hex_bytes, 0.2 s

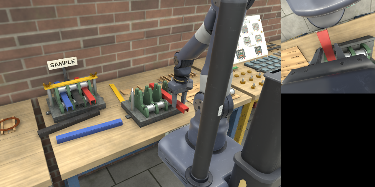R 180 543 856, 0 100 0, -87 0 -50, 41. Base. Camera 633, 0 50 87, 100 0 0

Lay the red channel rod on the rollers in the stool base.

8008027FB800800800F7A800800800
